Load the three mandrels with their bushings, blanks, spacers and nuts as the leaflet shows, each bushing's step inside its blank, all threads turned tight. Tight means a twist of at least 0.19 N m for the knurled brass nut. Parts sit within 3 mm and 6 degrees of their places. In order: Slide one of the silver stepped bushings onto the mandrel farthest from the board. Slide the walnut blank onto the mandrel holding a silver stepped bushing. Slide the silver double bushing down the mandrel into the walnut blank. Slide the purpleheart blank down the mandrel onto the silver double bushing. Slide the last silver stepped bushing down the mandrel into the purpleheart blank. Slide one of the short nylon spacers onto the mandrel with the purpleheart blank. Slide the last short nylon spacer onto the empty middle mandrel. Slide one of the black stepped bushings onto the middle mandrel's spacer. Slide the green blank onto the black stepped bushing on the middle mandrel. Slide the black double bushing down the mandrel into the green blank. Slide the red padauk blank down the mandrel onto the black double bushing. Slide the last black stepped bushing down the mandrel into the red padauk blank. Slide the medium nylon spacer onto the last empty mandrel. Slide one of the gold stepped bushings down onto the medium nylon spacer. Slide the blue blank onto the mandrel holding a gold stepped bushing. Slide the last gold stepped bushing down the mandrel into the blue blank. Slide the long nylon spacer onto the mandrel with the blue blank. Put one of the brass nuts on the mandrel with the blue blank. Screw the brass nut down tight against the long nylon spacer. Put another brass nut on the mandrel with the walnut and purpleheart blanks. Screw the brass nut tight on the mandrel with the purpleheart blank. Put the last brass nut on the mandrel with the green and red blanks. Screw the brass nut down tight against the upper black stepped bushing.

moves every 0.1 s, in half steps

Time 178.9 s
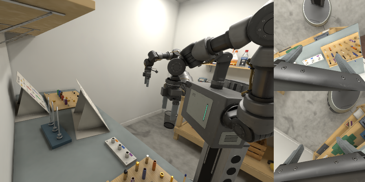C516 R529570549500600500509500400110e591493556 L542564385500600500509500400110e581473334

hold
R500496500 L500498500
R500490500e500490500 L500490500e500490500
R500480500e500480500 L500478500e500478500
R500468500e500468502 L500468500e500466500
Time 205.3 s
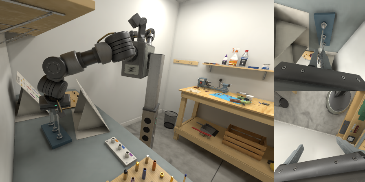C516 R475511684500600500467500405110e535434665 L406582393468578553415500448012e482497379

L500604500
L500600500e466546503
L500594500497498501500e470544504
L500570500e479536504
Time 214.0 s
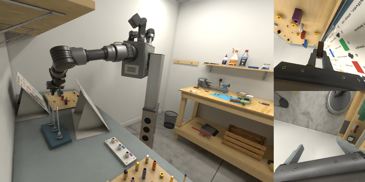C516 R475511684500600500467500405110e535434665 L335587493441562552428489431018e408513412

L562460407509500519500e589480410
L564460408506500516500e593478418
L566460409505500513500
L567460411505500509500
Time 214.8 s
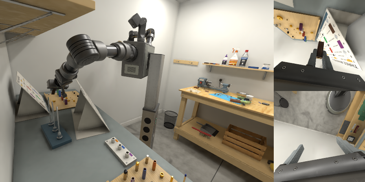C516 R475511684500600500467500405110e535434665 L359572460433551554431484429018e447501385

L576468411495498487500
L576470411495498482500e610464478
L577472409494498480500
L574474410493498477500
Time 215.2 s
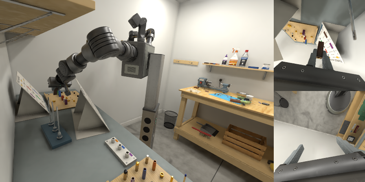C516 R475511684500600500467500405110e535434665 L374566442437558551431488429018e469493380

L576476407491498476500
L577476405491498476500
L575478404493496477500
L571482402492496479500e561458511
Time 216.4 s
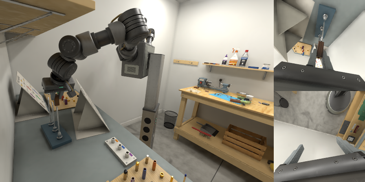C516 R475511684500600500467500405110e535434665 L406560392455578542432500427018e494476383

hold
hold
hold
hold
L500504500
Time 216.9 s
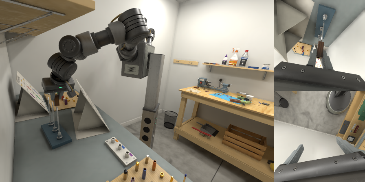C516 R475511684500600500467500405110e535434665 L406560392455579542432500427018e494476383

L500508500
L500510500
L500510500
L500510500
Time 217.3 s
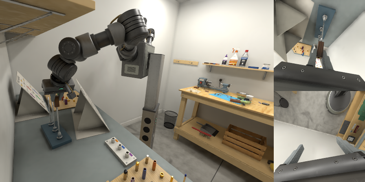C516 R475511684500600500467500405110e535434665 L406562392455579542432500427018e493477383

L500510500
L500508500
hold
hold
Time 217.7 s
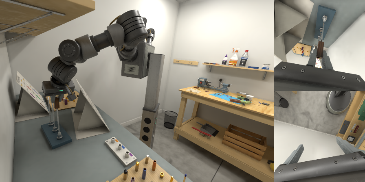C516 R475511684500600500467500405110e535434665 L406564392455579542432500427018e493478383

hold
L500522500
L500548500
L500580500
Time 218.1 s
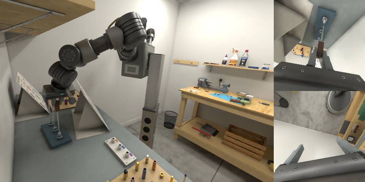C516 R476511684500600500467500405110e535434665 L406568392455578542432500427018e491480382

L500600500
L500612500
L500610500
L500590500
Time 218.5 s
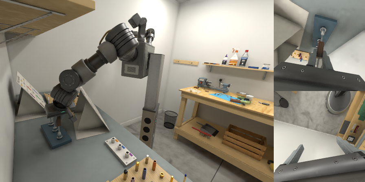C516 R475511684500600500467500405110e535434665 L406591392455578543432500427018e484490380

L500568500
L500544500498500499500
L502526501
L500512500
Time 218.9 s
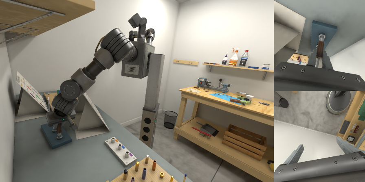C516 R476511684500600500467500405110e535434665 L407598392455579542432500427018e480495379

L500510500
hold
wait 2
L500500500
hold
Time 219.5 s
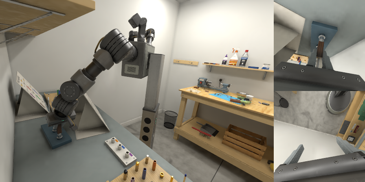C516 R476511684500600500467500405110e535434665 L406599392455579542432500427018e479495379

hold
hold
L500500500500500500510
hold
hold
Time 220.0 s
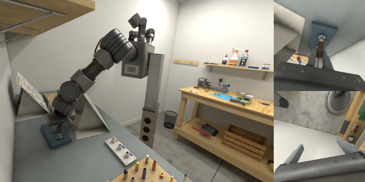C516 R475511684500600500467500405110e535434665 L406599392455579542432500427027e479495379

hold
L500492500
L500476500
L499456502
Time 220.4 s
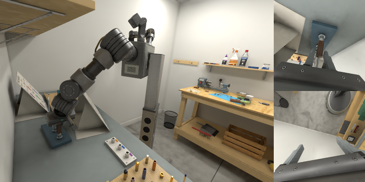C516 R475511684500600500467500405110e535434665 L406597392455579542432500427028e480494379

L499440502
L494426508500502500497
L482408521501504503500
L467398536502506505500
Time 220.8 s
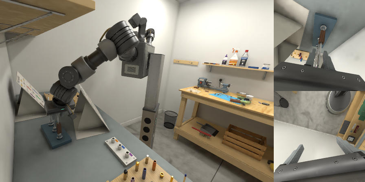C516 R476511684500600500467500405110e535434665 L405583394455579542431500427025e485487380

L453400552503506508500
L444414569503508508500
L435430583502508510500
L432448595503510512500
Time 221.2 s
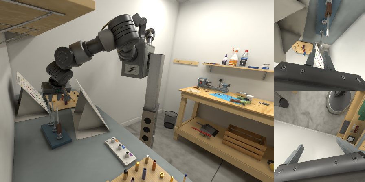C516 R476511684500600500467500405110e535434665 L395566406453576545428497431025e484482381

L432466601503512512500e457524494
L434480606503516514500e443530495
L435492609501518513500e432534496
L440506611499522513500
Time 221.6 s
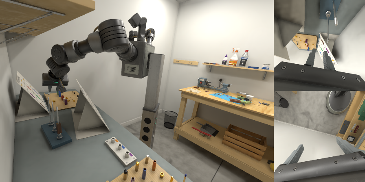C516 R475511684500600500467500405110e535434665 L382561427451571551422491438025e474487380

L444514613498526510500
L450522615496530509500
L454530615494534508500
L460536611493536506500
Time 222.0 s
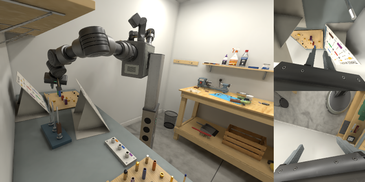C516 R475511684500600500467500405110e535434665 L371565449458569558412484455025e454494382

L466540607492540503500
L471540601491542500500
L475540596492542499500
L480540590490542498500
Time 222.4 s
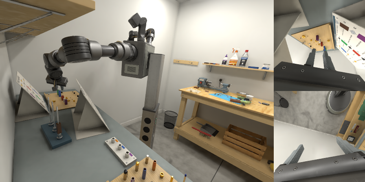C516 R475511684500600500467500405110e535434665 L365573469474572564403482482025e433503391

L485540585491542496500
L488540582491542496500
L492540577492540494500
L495540576492542494500
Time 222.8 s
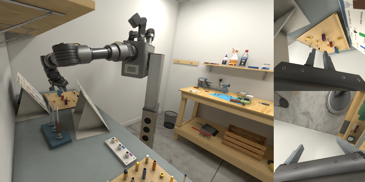C516 R475511684500600500467500405110e535434665 L363581485495576564402484511025e415510405

L498542575492542492500e415516594
L500542574492542492500e419510600
L503542573492540492500
L507542575492542492500
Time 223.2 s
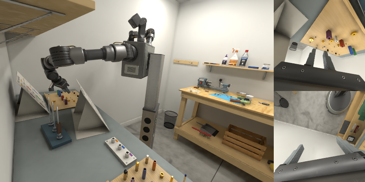C516 R475511684500600500467500405110e535434665 L363588498514579560407490535025e399513424

L510544576494542493500
L513544580494542493500
L520548583494542493500
L529548589496540494500
